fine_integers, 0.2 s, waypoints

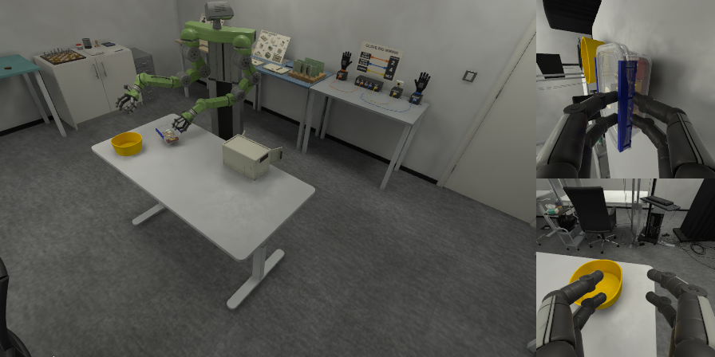R 598 -475 230, 82 -20 -53, -24 -97 0, 60, tips 18 -38 146, 18 38 146, -18 38 146, -18 -37 146. L 496 -163 80, 69 -51 -51, -41 31 -86, 12, tips 18 12 146, 18 -16 146, -18 -16 146, -18 14 145. Base. Camera 2147 843 1202, -75 -14 -64, -23 97 6
59757,-47454,23032,26315,-3163,14502,6007,1842,-3795,14633,1842,3812,14632,-1842,3792,14627,-1842,-3729,14625,49636,-16309,8000,-10771,21488,-12209,1209,1833,1242,14559,1842,-1567,14605,-1842,-1563,14638,-1842,1368,14534,0,0,0

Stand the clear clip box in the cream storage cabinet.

59696,-47422,23070,26307,-3159,14503,6050,1842,-3757,14639,1842,3823,14618,-1842,3824,14630,-1842,-3795,14611,51139,-17335,12673,-10703,21320,-12424,0,1842,-1570,12868,1842,2602,11937,-1842,2632,11828,-1842,-2664,11882,0,-12,2
